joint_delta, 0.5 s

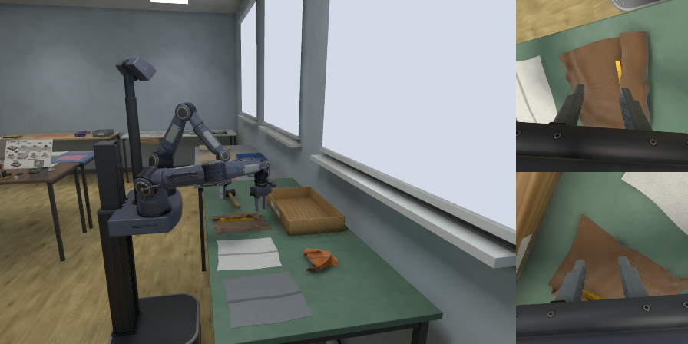R joints 24 69 63 73 -76 86 -86, 582 -157 117, 0 0 -100, -79 -61 1, 41. L joints -47 44 -34 110 42 42 -30, 398 -15 136, -6 -39 -92, 28 88 -39, 44. Torso joints 595. Base. Camera 312 -1622 688, 17 95 -25, 99 -17 0

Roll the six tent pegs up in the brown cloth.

R500503484489502485585497 L425540508473431477449497 B500500500
